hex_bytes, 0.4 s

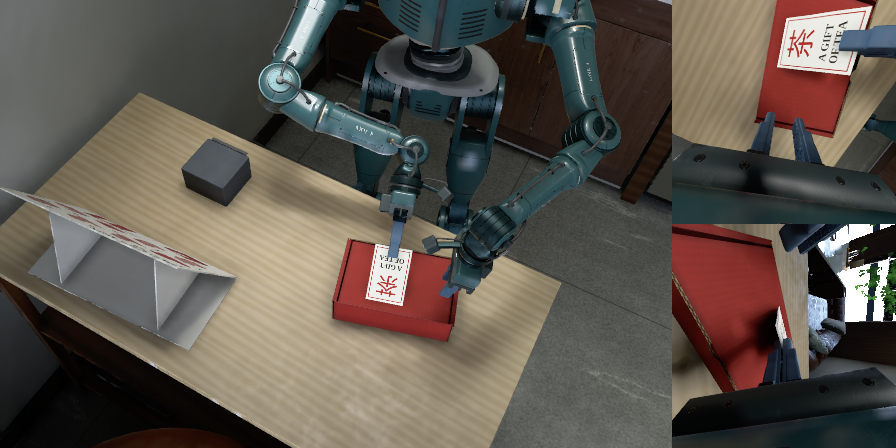R 130 1181 756, -18 54 -82, -10 -84 -53, 0. L 231 1166 672, -22 97 3, 22 2 98, 26. Base. Camera 1314, 1 82 57, 100 -1 0

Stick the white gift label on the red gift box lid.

81061285C6F3801808FFF93F7F18B37F483D7DFCAA800800800
